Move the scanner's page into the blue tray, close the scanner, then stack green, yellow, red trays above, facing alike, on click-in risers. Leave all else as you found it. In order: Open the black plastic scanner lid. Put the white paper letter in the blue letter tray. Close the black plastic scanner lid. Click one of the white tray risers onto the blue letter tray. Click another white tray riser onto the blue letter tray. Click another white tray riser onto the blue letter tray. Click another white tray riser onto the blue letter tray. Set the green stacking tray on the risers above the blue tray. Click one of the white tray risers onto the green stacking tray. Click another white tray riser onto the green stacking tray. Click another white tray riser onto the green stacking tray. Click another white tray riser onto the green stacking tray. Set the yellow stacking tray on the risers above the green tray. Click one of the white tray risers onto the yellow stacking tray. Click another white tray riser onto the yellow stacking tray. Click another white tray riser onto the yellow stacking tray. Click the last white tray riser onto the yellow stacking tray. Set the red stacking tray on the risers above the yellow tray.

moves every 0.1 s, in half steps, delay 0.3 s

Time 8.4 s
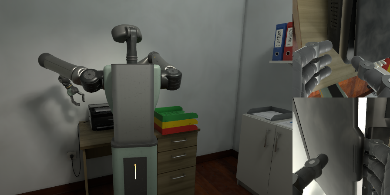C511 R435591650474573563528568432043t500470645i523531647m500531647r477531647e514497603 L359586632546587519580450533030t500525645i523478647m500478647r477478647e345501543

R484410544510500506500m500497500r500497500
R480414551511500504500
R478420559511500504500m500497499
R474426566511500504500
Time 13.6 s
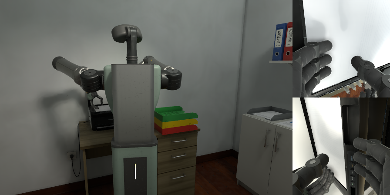C511 R433596632470560574523580444038t500472645i523527646m500527646r477527646e505504603 L393599652546587519580450533030t500525645i523478647m500478647r477478647e355506565

L502498497i500499500m500499500r500499500
hold
L501498498
hold
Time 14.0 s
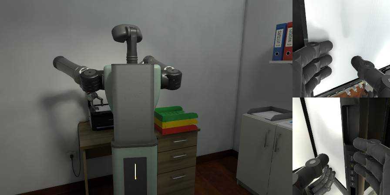C511 R433596632470560574523580444038t500472645i523527646m500527646r477527646e505504603 L393601652546587519580450533029t500525645i523478646m500478646r477478646e356505566

hold
Li500499500m500499500
hold
L501500498
L501504498i500499500m500499500
L507506500i500498500
L512504503i500498501m500498501
L519504504i500497501r500498501
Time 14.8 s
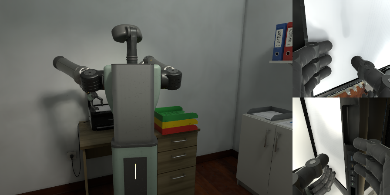C511 R433596632470560574523580444038t500472645i523527646m500527646r477527646e505504603 L393601652546587519580450533030t500525645i523478646m500478646r477478646e356505566

L520504505m500497501r500497501
L515504502
Li500497501
hold
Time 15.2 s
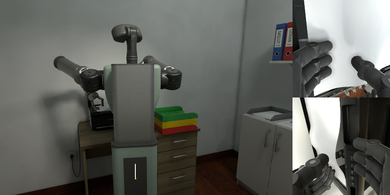C511 R433596632470560574523580444038t500472645i523527646m500527646r477527646e505504603 L395601653546587519580450533029t500525645i523478646m500478646r477478646e357505567

L504504498i500497501m500496501r500496501
hold
R488502509 Li500496502
R472504521
R465504528e497524505
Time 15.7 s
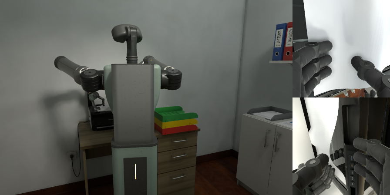C511 R433596632470560574523580444038t500472645i523527646m500527646r477527646e505504603 L396601654546587519580450533030t500525645i523478646m500478646r477478646e357505567

R465504533500498500500e503534511
R474502536e507530511 Lm500496501r500496501
R483500537
R486498536 Li500496501
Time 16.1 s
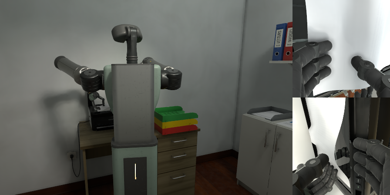C511 R427598637470560574523580444038t500472645i523527646m500527646r477527646e504507603 L396600654546587519580450533030t500525645i523478647m500477646r477477646e357505567

R488498532
R494498522
R499498509 Li500496501
hold
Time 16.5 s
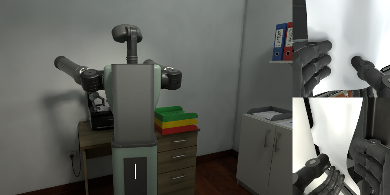C511 R423598645470560574523580444038t500471645i523527646m500527646r477527646e505511604 L396600654546587519580450533030t500525645i523477647m500477646r477477646e357505567

hold
Rt500506501i500497501m500497501r500497501
Rt500507501m500496501 Lm500497502
Rt500507500i500497501m500495500r500497501
Rt500508500i500496501m500494500r500496501
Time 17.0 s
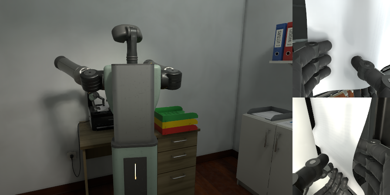C511 R422598647469560574523580444038t500471645i523527646m500527646r477527646e505512605 L396600654546587519580450533030t500525645i523477647m500477646r477477646e357505567

Rt500509499i500496500m500494499r500495500 Li500496501m500496501
Rt500509499i500495500m500494499r500495500
Rt500509498i500494499m500494499r500494499
Rt500509498i500494499m500494499r500494499
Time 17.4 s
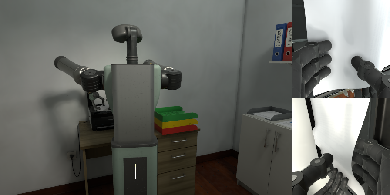C511 R422598647469560574523580444026t500478645i523523648m500522647r477524648e505512605 L396600654546587519580450533030t500525645i523477647m500477647r477477647e357505567

Rt500509498i500494499m500494499r500494499
Rt500507498m500495499
Rm500495499r500497500
Rm500495499
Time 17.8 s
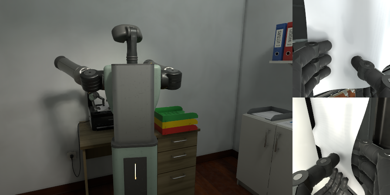C511 R422598647469560574523580444009t500488644i523517647m500515646r477518647e505512605 L396600654546587519580450533030t500525645i523477647m500477647r477477647e357505567

Rm500494499
hold
Rm500494498
Rm500493498
hold
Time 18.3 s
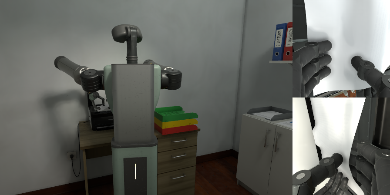C511 R422598647469560574523580444000t500493643i523513647m500510645r477513647e505512605 L396600654546587519580450533030t500525645i523477647m500477647r477477647e357505567

L502502497
Rm500493497 L496486495
L484464491m500496501
L459446479i500500499m500499500r500501500
L436444467i500502499m500502499
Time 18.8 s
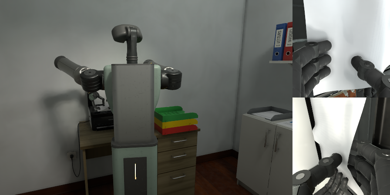C511 R422598647469560574523580444000t500492643i523513646m500509646r477513647e505512605 L396600654546587519580450533031t500525645i523476647m500476647r477476647e357505567

L424446456499500502500i500503499m500503499r500503499
L426452448499502506500
L437464433496506511500e483474453
R503494499 L449476417494510518500
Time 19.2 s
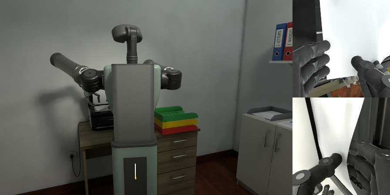C511 R422598647469560574523580444000t500492643i523513646m500509646r477513647e505511605 L385590649546587519580450533033t500525645i523475647m500475647r477475647e354500560

R503474499492500498500 L462488406494512522500
R502452501485500494500 L469492401493514524500
R501436503482500492500 L472494396492514525500
R500434500480500491500 L471494398492514525500
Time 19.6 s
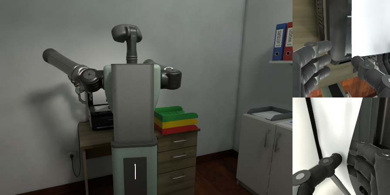C511 R422597647470561573523579444000t500492643i523513646m500509646r477513647e505511605 L371584633539591515586459530031t500525645i523477646m500476647r477477646e350494548

R501428503476500490500 L470494397492514525500e492486442
R500424504474500489500 L469494399493514524500
R500416504470500487500 L470496400493512524500
R501410503469500486500 L471496402492512525500
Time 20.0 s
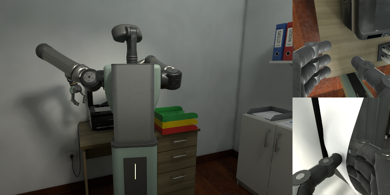C511 R421584648474573563528569433000t500492643i523513646m500509646r477513647e508504604 L364583612523597508594476522031t500525645i523477646m500476647r477477646e348488535

R502404501472502488500e462448457 L476496414492512521500
R508400498478500490500e462440450 L481494433494510518500
R536416498488496493500e503440467 L490496462
R568440498493492496500e553446489
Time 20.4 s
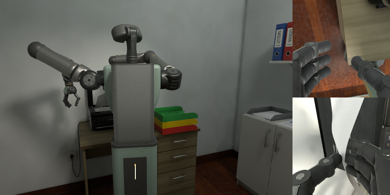C511 R421566649481587545533549420000t500492643i523513646m500509646r477513647e506496600 L357582591506600502599494514031t500525645i523477646m500476647r477477646e346486520

R595466500495490497500e584460507 L505498499
R608478498495488497500 L504496500499500502500
R601490496496488495500
R591494495496488495500
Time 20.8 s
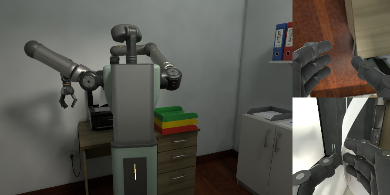C511 R428551648484591538538541417000t500492643i523513646m500509646r477513647e508482593 L355582584501600500599499511031t500525645i523477646m500476647r477477646e346485514

R580496493498490496500
R575496495498492496500
R569496496498492496500
R561498498497492498500
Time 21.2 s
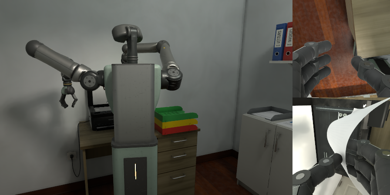C511 R451548648483593533547537420000t500493643i523513646m500509646r477513647e530478596 L355582584500600500599500511031t500525645i523477646m500476647r477477646e346485514

R538498499
hold
R500500496499500497500
hold
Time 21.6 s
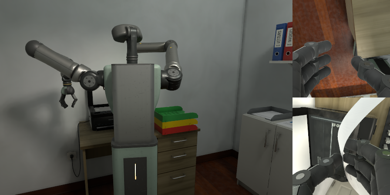C511 R465548648482594530552535422000t500493643i523513646m500509646r477513647e544478596 L355582584500600500599500511031t500525645i523477646m500476647r477477646e346485514

hold
hold
R505498499
R505498499 L505498499
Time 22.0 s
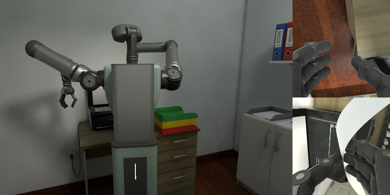C511 R465548647483594530553534422000t500493643i523513646m500509646r477513647e544477596 L355582584500600500599500511031t500525645i523477646m500476647r477477646e346485514

R505498499 L505498499
L504498498
hold
hold
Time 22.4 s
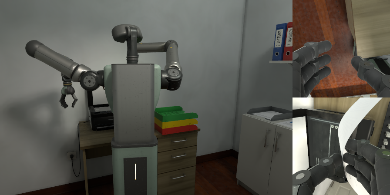C511 R465548648483594530552534422000t500493643i523513646m500509646r477513647e545477596 L356582584500600500599500511031t500525645i523477646m500476647r477477646e346485514

hold
hold
hold
R502496497 L502496497
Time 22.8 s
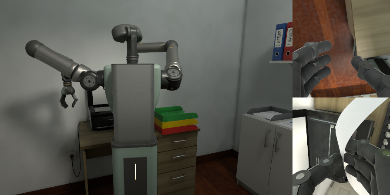C511 R466548648483594530553534422000t500493643i523513646m500509646r477513647e545477596 L356582584500600500599500511031t500525645i523477646m500476647r477477646e346485514

R502486497e498486499 L502486497e500488504
R504470498e498470499 L504470498e500472504
R504456498e498458499 L503456499e501460505
R504448498e497456498 L502446497e502454504
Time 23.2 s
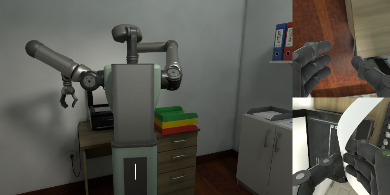C511 R466548647483594530553534422000t500493643i523513646m500509646r477513647e545477596 L356582584500600500599500511031t500525645i523477646m500476647r477477646e346485514

R503446499e497454498 L502444497e503452502
R501454498e497458501 L501454498e501456505
R501456498e496460502 L501456498e500458507
R503458499e499460502 L501458498e500458504
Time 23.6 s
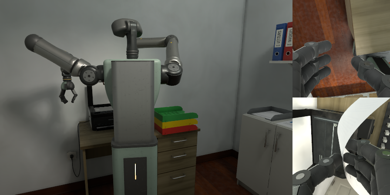C511 R466538647483594530552534422000t500493643i523513646m500509646r477513647e545469595 L356572584500600500599500511031t500525645i523477646m500476647r477477646e347477514

R504456498e499458502 L504456498e500456504
R505456496e499458502 L504456498e500456504
R502458497e498460503 L502458497e499458506
R502470497e499466506 L502470497e498466508
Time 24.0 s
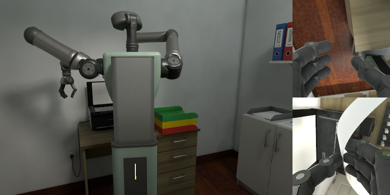C511 R465530648483594530553534422000t500493643i523513646m500509646r477513647e545460595 L356564584500600500599500511031t500525645i523477646m500476647r477477646e347468514

R501486498e498482503 L502484497
L503496499
L503498499
hold
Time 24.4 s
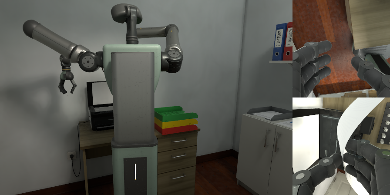C511 R466521647483594530552534422000t500493643i523513646m500509646r477513647e545451596 L356556584500600500599500511031t500525645i523477646m500476647r477477646e346459514

hold
hold
hold
R504498498
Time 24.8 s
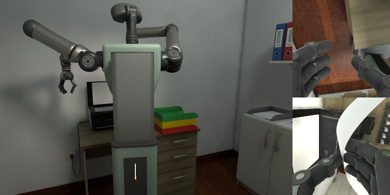C511 R465521648483594530553534422000t500493643i523513646m500509646r477513647e545450596 L356555584500600500599500511031t500525645i523477646m500476647r477477646e346458514

hold
B500498505
B501492517
B502485533
B503478548
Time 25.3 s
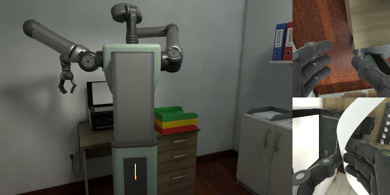C511 R466521648483594530553534422000t500493643i523513646m500509646r477513647e545450596 L356555584500600500599500511031t500525645i523477646m500476647r477477646e346458514

B503473559
B504469566
B504468569
B505470567
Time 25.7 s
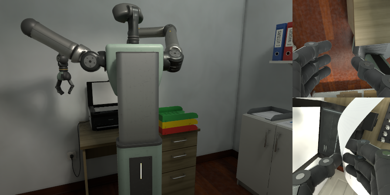C511 R458521647481594528559534427000t500493643i523513646m500509646r477513647e542450602 L354555574500600500598500520031t500525645i523477646m500476647r477477646e351458503

B504474560
B503479547
B502485532
B501493516
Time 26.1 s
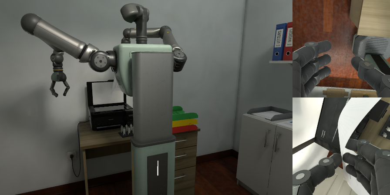C511 R443521643475594524573534440000t500493643i523513646m500509646r477513647e534450616 L356555550500600500592500539031t500525645i523477646m500476647r477477646e367458481

B499496510
B497493518
B495485534
B494478550
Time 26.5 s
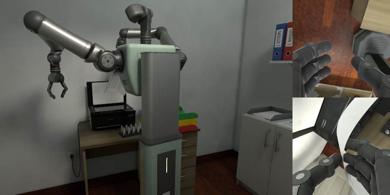C511 R435521640473594521579534448000t500493643i523513646m500509646r477513647e528450623 L358555539500600500587500549031t500525645i523477646m500476647r477477646e376459471

B493472560
B492470565
B492469567
B492471566
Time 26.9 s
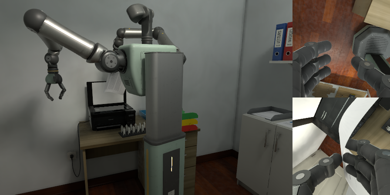C511 R428521633472594518583534456000t500492643i523513646m500509646r477513647e524450626 L361556526500600500582500557031t500525645i523477646m500476647r477477646e387458460

B493475558
B495480545
B496486532
B498494515
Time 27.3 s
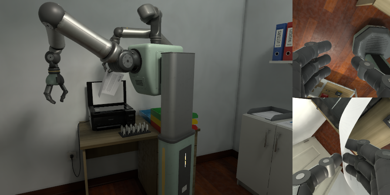C511 R420521620468594512590534473000t500492643i523513646m500509646r477513647e514450631 L376555501500600500569500572031t500525645i523477646m500476647r477477646e413458441

R503498502499500502500
hold
hold
hold
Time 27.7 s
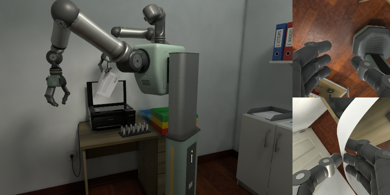C511 R416521612467594509592534483000t500492643i523513646m500509646r477513647e508450632 L384555489500600500562500579031t500525645i523477646m500476647r477477646e427459433

R506498501
hold
hold
hold
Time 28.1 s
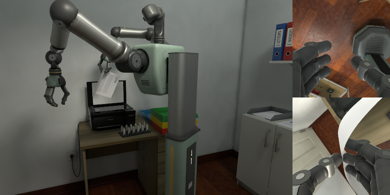C511 R415521612467594509592534482000t500492643i523513646m500509646r477513647e508450633 L383556489500600500562500579031t500525645i523477646m500476647r477477646e426458433

hold
hold
hold
hold
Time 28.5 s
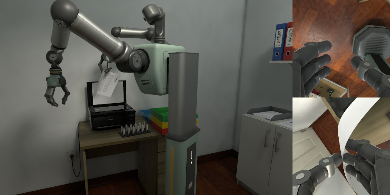C511 R415521612466594509592535482000t500492643i523513646m500509646r477513647e508450633 L383555489500600500562500578031t500525645i523477646m500476647r477477646e427458434

hold
hold
hold
hold
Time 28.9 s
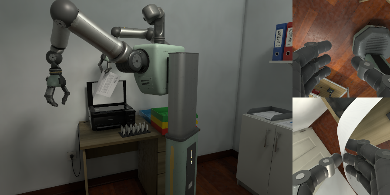C511 R415521612467594509592534482000t500492643i523513646m500509646r477513647e508450633 L383555489500600500562500578031t500525645i523477646m500476647r477477646e427458433

hold
hold
hold
hold
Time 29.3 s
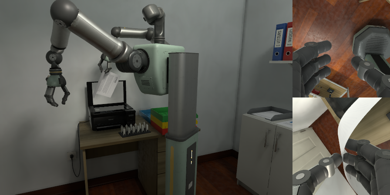C511 R415521612467594509592534482000t500492643i523513646m500509646r477513647e508450633 L383555489500600500562500578031t500525645i523477646m500476647r477477646e427458434

hold
hold
hold
R526506522501496498500
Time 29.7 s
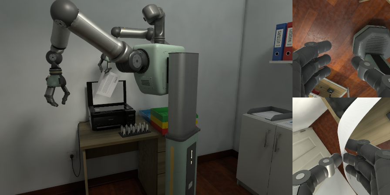C511 R415521612467594509592534482000t500492643i523513646m500509646r477513647e508450633 L383555489500600500562500578031t500525645i523477646m500476647r477477646e427458434

R549516547499492497500
R569522565499490495500
R577526575500488493500
R577528575501486494500
R578528573501486494500e570520543
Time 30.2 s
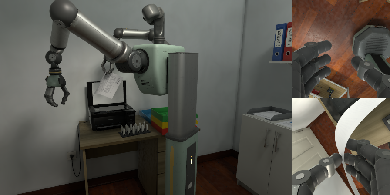C511 R421524618468594508593533486000t500492643i523513646m500509645r477513647e513451637 L383555489500600500562500579031t500525645i523477646m500476647r477477646e427458434

R578528573500486493500e570520538
R576526572500486493500e564522533
R579528576500486493500e566524529
R578528577501486494500e567524525
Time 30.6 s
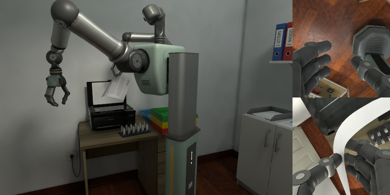C511 R438530635472596505596529496000t500492643i523513646m500509645r477513647e528456648 L383555489500600500562500578031t500525645i523477646m500476647r477477646e427459433

R577526575501488494500
R578528573500488493500
R577528575500486493500
R579528576501486494500
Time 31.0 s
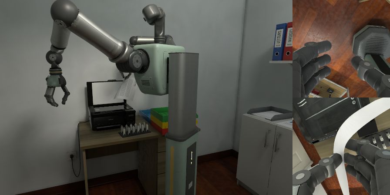C511 R452536649475597502597525505000t500492643i523513646m500509645r477513647e544461655 L383555489500600500562500579031t500525645i523477646m500476647r477477646e427459433

R579528576501486494500e547520507
R577528575501488494500
R575526574501488494500
R576526572502486492500
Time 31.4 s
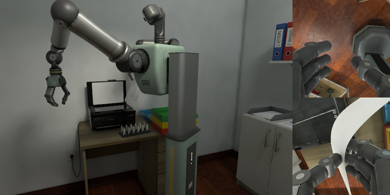C511 R471543667480598499597520516000t500492643i523513646m500508645r477513647e557467659 L383555489500600500562500579031t500525645i523477646m500476647r477477646e427459433

R576528572502486492500
R577528575500486493500
R575528574500486493500e513510501
R573532570501488494500e506506501
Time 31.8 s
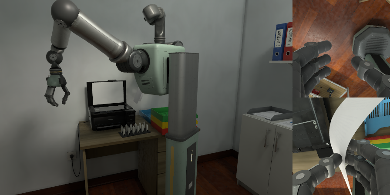C511 R487550683485599498595515526000t500492643i523513646m500508645r477513647e566472660 L383555490500600500562500578031t500525645i523477646m500476647r477477646e427459433

R563544559503490495500
R548562544503492495500
R527578525502494497500
R509586508
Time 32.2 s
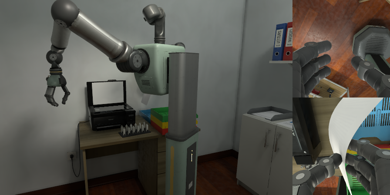C511 R501556697489599496593511534000t500492643i523513646m500508645r477513647e570475660 L383555490500600500562500579031t500525645i523477646m500476647r477477646e427458434

R503584499e495550513
R499580497e497556512
R502574497499500502500e495544509
R501564498e499538506
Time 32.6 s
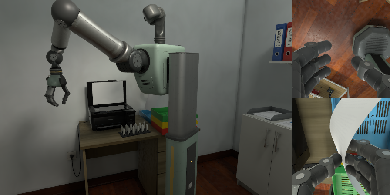C511 R508574704492600496592509538000t500492643i523513646m500508645r477513647e570482662 L383555490500600500562500578031t500525645i523477646m500476647r477477646e427458434

R503558499501500503500
R507556500500500504500
R520546505496500511500e522534499
R532534512492500518500
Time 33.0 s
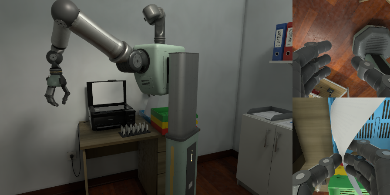C511 R508590704491600496592509538000t500492643i523513646m500508645r477513647e569492664 L383555490500600500562500578031t500525645i523477646m500476647r477477646e427459434

R540526514491502523500
R542522515490500524500
R544522516490500524500
R542524515491500523500
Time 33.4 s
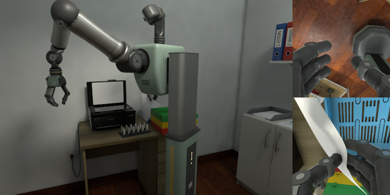C511 R512599706482598492591519537000t500492643i523513646m500508645r477513647e573499664 L383555490500600500562500578031t500525645i523477646m500476647r477477646e427459433

R540526514491500523500
R540528514491500523500
R542534515490500524500
R542540515490500524500
